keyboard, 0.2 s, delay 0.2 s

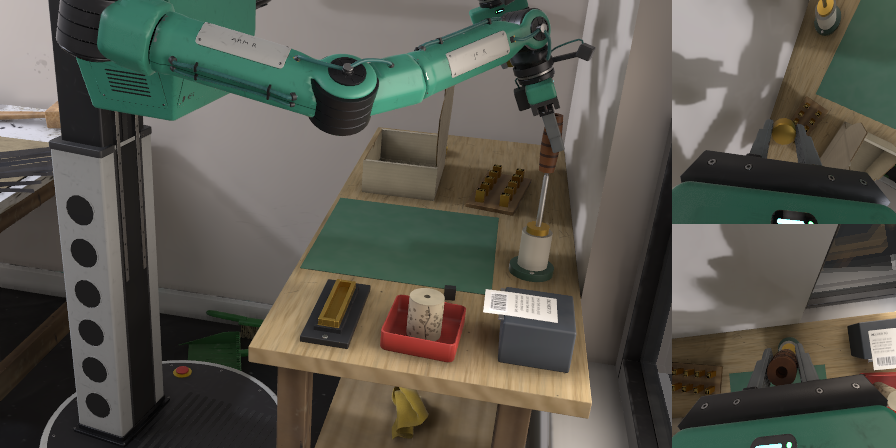R 416 450 1374, 41 91 -7, -17 0 -99, 32. L 378 361 1631, 41 91 -2, -91 41 5, 33. Base. Camera 716, 2 42 91, 100 -4 0

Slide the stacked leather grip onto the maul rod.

R> d1 f26 s1 x32 L> x8
